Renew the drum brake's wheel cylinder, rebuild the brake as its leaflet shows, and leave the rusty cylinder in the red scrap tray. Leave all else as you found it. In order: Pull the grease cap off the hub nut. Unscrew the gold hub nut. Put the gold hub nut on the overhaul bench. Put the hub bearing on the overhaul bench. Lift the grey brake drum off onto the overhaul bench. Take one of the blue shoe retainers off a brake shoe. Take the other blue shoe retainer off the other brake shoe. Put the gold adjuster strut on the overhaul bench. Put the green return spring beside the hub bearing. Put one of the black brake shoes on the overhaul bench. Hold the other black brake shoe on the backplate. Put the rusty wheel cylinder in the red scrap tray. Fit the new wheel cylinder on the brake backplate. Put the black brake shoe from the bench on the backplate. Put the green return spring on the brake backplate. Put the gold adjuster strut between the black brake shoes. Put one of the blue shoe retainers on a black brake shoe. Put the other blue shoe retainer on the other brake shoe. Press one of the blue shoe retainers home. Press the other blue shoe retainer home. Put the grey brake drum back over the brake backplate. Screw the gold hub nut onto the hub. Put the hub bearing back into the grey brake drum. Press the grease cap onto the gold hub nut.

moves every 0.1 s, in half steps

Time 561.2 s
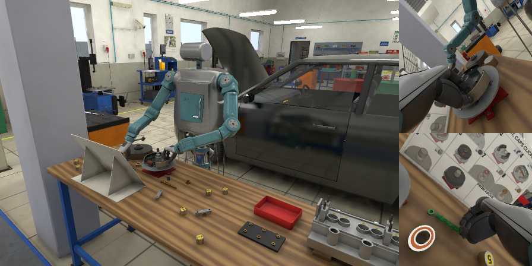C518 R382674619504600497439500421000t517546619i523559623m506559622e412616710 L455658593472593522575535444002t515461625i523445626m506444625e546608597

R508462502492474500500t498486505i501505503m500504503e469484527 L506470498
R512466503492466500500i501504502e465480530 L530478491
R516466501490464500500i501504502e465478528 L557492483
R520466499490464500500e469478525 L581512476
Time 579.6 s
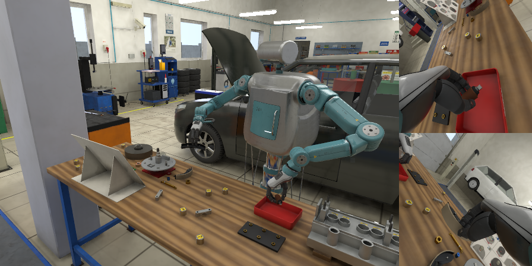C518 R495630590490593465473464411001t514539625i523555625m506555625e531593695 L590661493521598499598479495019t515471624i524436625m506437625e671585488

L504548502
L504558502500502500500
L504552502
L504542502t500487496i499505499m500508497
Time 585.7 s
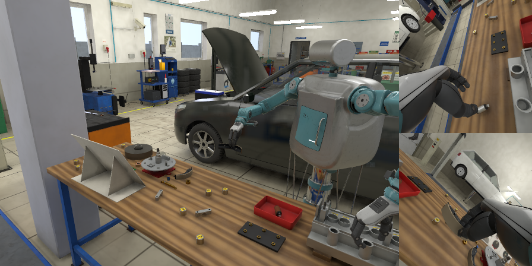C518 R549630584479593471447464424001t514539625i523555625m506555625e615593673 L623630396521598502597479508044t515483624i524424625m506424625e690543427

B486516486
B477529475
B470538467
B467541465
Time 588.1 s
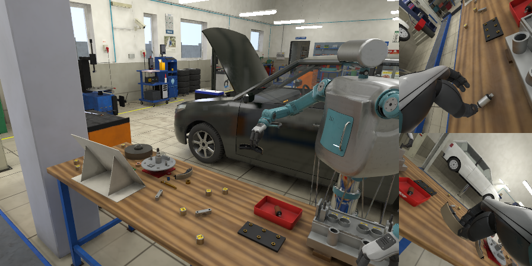C518 R579630581475593474435464433001t514539625i524555625m507556625e659593659 L625652383521598499597479492044t515483624i524424625m506424625e691556404

L508582498498498500500
L506560498
L504538498
L502522500
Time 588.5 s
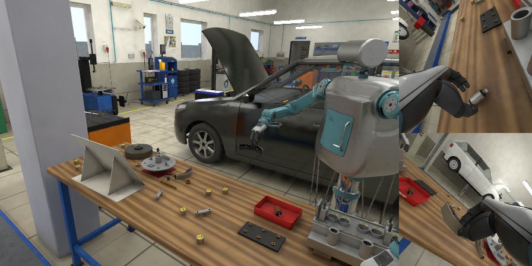C518 R579630581475593474435464433002t515539625i524555625m507556625e659593659 L626664383521598499597479494044t515483624i524424625m506424625e689567405

L500510500
hold
hold
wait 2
L500518500
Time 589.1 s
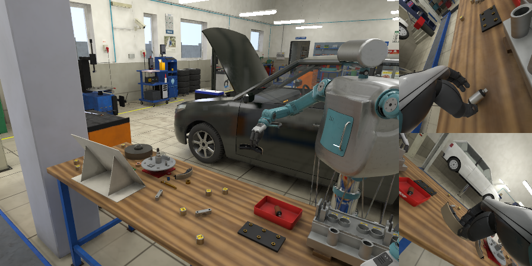C518 R579630581475593474435464433002t515539625i524555625m507556625e659593659 L626665383521598498598479494044t515483624i524424625m506424625e689568405

L498536500500500502500
L498546500
L500546500t500497500i500502500m500503500
L502536502t500494500i500504500m500505500
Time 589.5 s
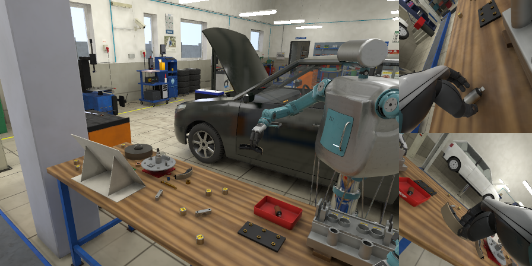C518 R579630581475593474435464433002t515539625i524555625m507556625e659593659 L626673383520598499598480494043t515482624i524424625m506424625e687576407

L500522500i500504500
Lt500495500i500504500m500505500
Lt500496500i500504500m500505500
Lt500497500i500504500m500505500
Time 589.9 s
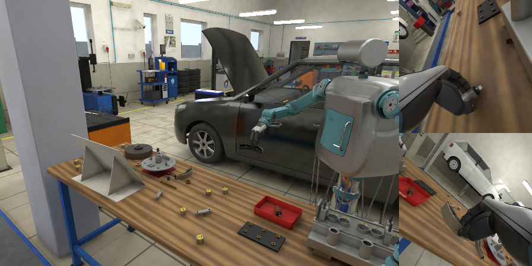C518 R579630581475593474435464433002t515539625i524555625m507556625e659593659 L626676383520598498598480494031t515476624i524429625m506430625e686579408

Lt500496500i500504500m500505500
Lt500496500i500504500m500505500
Lt500496500i500504500m500505500
Lt500502500i500504500m500505500
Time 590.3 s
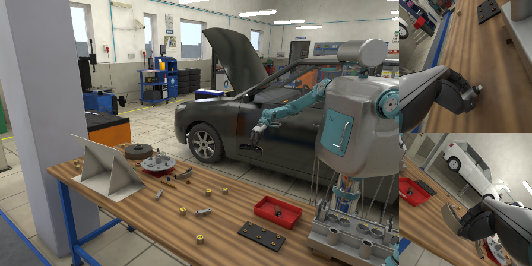C518 R579630581475593474435464433002t515539625i524555625m507556625e659593659 L626676383520598498598480494023t515473625i524434625m506436626e686579408

Li500504500m501500500
Li500504500
Li500504500m500499499
Lt500495499i500501500m500504499
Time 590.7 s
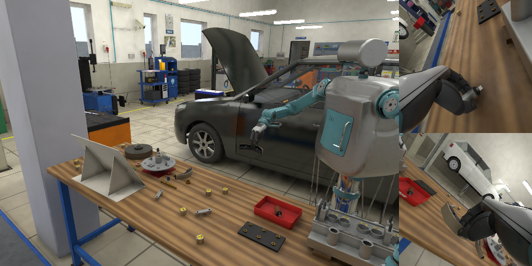C518 R579630581475593474435464433002t515539625i524555625m507556625e659593659 L626676383520598498598480494024t515476624i524438625m507436626e686579408

Lt501487497i499504498m499507497
Lt501480495i499507497m499510497
Lt501480494i499508497m499509496
L500500500i499509497m500509496
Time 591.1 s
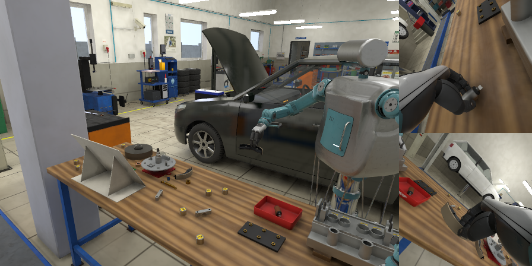C518 R579630581475593474435464433002t515539625i524555625m507556625e659593659 L626676383520598498598480494019t516473624i524438625m506439625e686579408

Rt504519492m499490495 Lm500510496
hold
hold
L500488500
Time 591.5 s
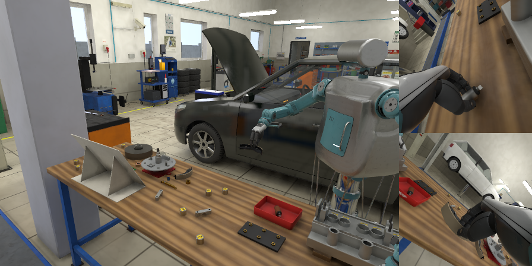C518 R579630581475593474435464433002t516539624i524555625m507556625e659593659 L626676383520598498598480494019t516473624i524438625m506439625e686579408

L498472502
L488454509500498500500
L471442523
L448438540500498500500
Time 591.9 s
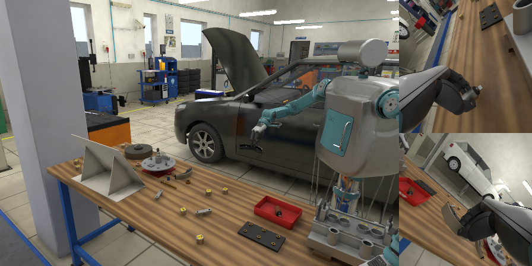C518 R579630581475593474435464433002t516539624i524555625m507555625e659593659 L623668385520598498598480494019t516473624i524438625m506438625e687572406

L433444555
L427452567502498500500
L424462575502496500500
L424470581
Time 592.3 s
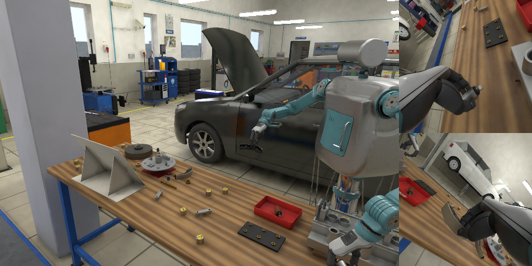C518 R579630581475593474435464433002t516539624i524555625m507555625e659593659 L608657399521598499598479496019t515473624i524438625m506438625e683570406

L426474585
L432478587500498500500
L434482591500496502500
L438486593
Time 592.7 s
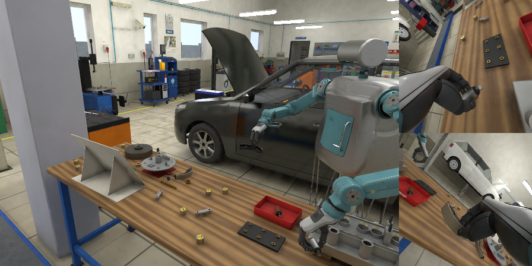C518 R579630581475593474435464433002t516539624i524555625m507555625e659593659 L593653418520598499598480498019t516473624i524438625m506438625e674577410

L441488595500498500500e445530527
L445490600500498500500
L449492602
L455494604500498500500
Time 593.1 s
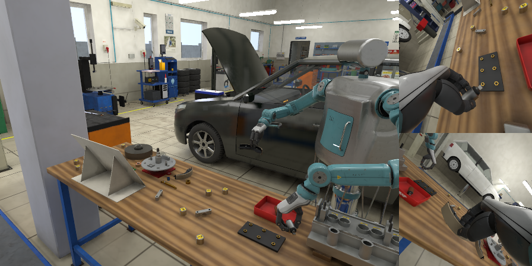C518 R579630581475593474435464433002t516539624i524555625m507555625e659593659 L581651439520598500598480499019t516472624i524438625m506438625e663584416

L459494604
L463496606500498500500
L469498609500496500500
L473498609
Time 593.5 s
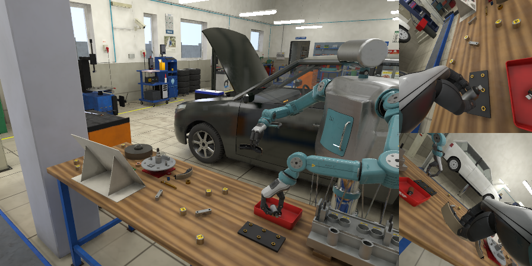C518 R579630581475593474435464433002t516539624i524555625m507555625e659593659 L573650462521598500598479502019t516473624i524438625m506438625e651591427

L477498609500498502500e451518558
L481498611e453516560
L487500614500498500500e455516566
L491500614
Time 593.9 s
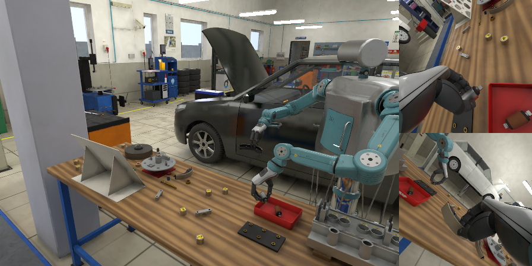C518 R579630581475593474435464433002t516539624i524555625m507555625e659593659 L569650486520598500598480503019t516473624i524438625m506438625e641595441

L495500612500498500500
L499500612
L503502612500498502500
Rt502519493i498491497 L507502608
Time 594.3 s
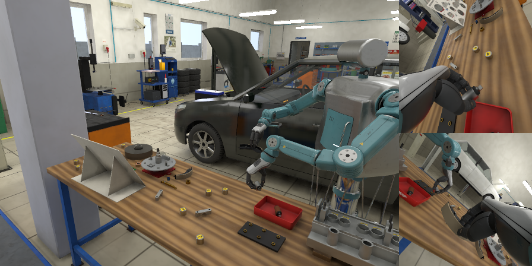C518 R579630581475593474435464433002t516539624i524555625m507555625e659593659 L568651510520598500598480505019t516472624i524438625m506438625e634598458

L509502599500498500500
L508500576502498500500e485498555
L507500554
L506500536
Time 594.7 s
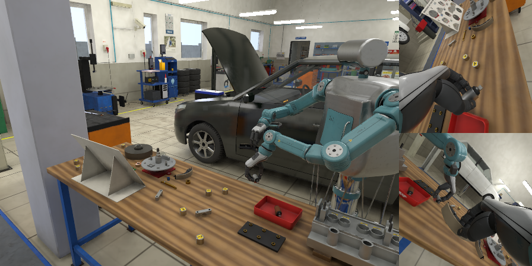C518 R579630581475593474435464433002t515539625i524555626m507555625e659593659 L570651527520598501598480506019t516473624i524438625m506438625e631598470

L505500526
L503500514500498500500
hold
L500498500500500500500
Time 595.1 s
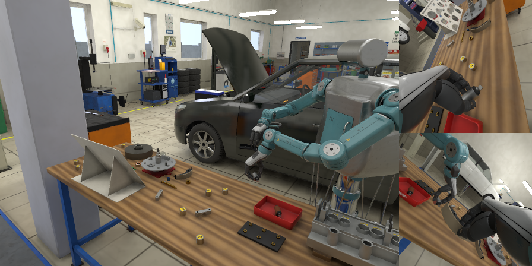C518 R579630581475593474435464433002t515539625i524555626m507555625e659593659 L571651530520598501598480507019t516473624i524438625m506438625e631598473

L500498500
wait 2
B503497502
B510489507
B520479514
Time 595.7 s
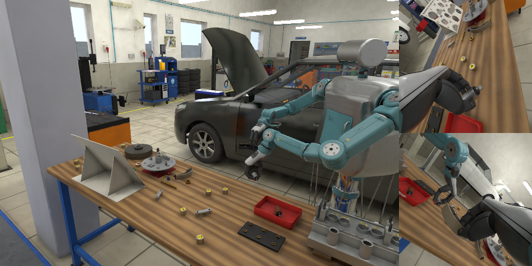C518 R577630581475593474436464432002t515539625i524555626m507555625e656593661 L570651530520598502598480507019t515473624i524438625m506438625e629598474

B530470521
B536464525
B538461526
B537462526
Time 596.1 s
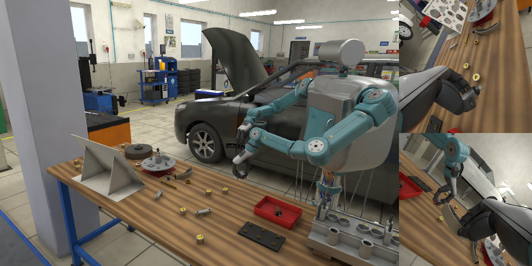C518 R557630587477593472441464428002t515539625i524555626m507555625e631593671 L553651536520598503597480514019t516473624i524438625m506438625e618598483

B533467523
Lt501482495m499511495 B526474518
B516484511
B506493505
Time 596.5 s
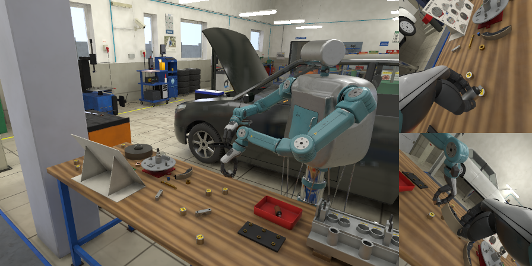C518 R541630590479593471445464424002t515539625i524555626m507555625e610593678 L540652539520598504596480520019t516473624i524438625m506439625e608598490

B505493505
B513482511
B522470518
B529460523
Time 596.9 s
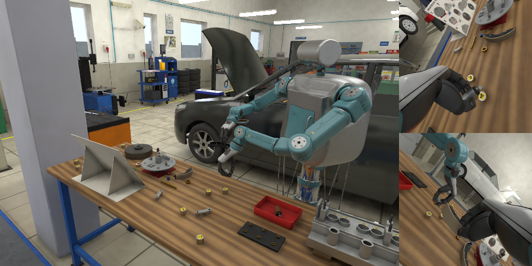C518 R535630591480593470448464423002t515539625i524555626m507555625e599593682 L535651540519598505595480523019t515473624i524439625m506439625e604598494

B533456525
B534456526
B531460524
B524467520
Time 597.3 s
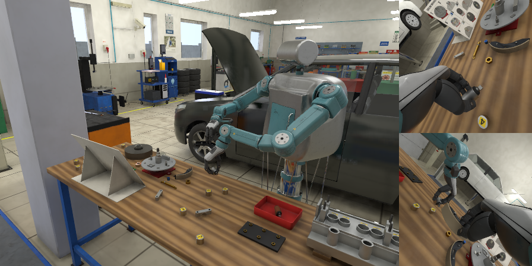C518 R514630597482593469454464419002t515539625i524555626m507555625e572593692 L518651546519598506593480530019t515473624i524439625m506439625e591598505

B516478513
B507490506
B504493504
B508485509
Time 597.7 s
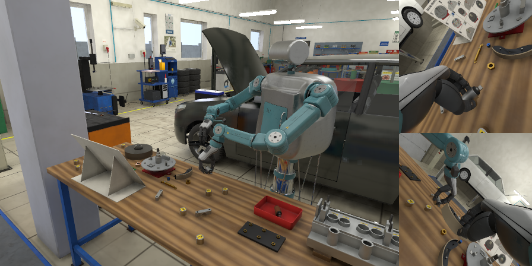C518 R507630598483593468456464417002t515539625i524555626m507555625e562593696 L513651547519598507592480533019t515473624i524439625m506439625e586598509

B515471516
B521460522
B525453526
B526451528
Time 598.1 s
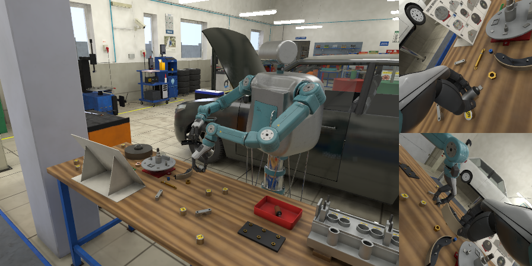C518 R492630603485593467462464415002t515539625i524555626m507555625e541593703 L502651552518598508590480539019t515473624i524439625m506439625e578598518

B525454526
B521461522
B516471516
B509484509
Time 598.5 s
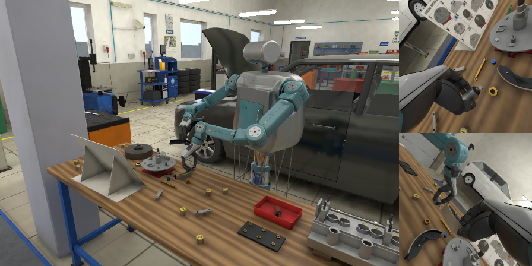C518 R476630607488593466468464413002t515539625i524555626m507555625e518593710 L489651557518598509587480545019t515473624i524439625m506439625e567598528

B503493504
B503489507
B509475513
B515461520
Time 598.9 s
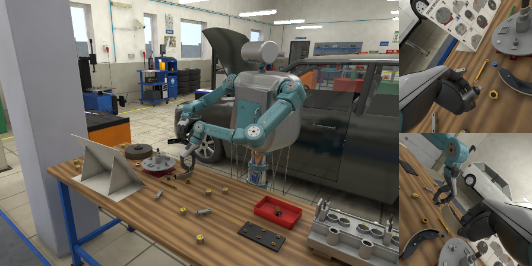C518 R473629607488593466470464412002t515539625i524555626m507555625e510593712 L487651557517598510586480547019t515473624i524439625m506439625e564598532

B519452524
B520448526
B519450525
B516457522
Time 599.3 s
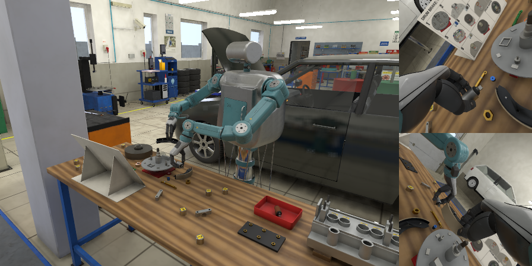C518 R454630613491593465477464410002t515539625i524555626m507555625e485593720 L472651564517598511582480554019t515473624i524439625m506439625e553598544

B512468517
B507481510
B503492504
B503490506
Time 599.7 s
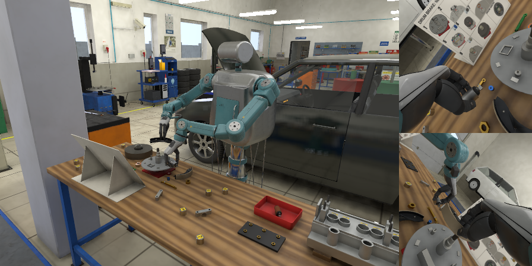C518 R446630615493593465480464409002t515539625i524555626m507555625e473593723 L466651567517598511580480557019t515473624i524439625m506439625e547598550

B505476512
B508461519
B511450523
B512446525
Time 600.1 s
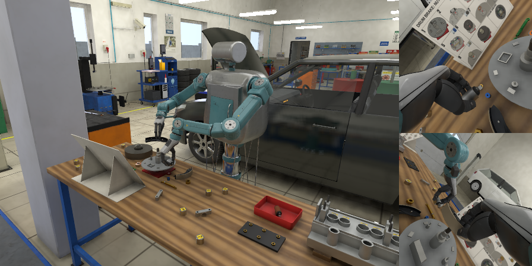C518 R436630619494593464485464408002t515539625i524555626m507555625e457593728 L458651572516598512577480561019t515473624i524439625m506439625e540598559

B512447525
B511453523
B509463519
B505476512
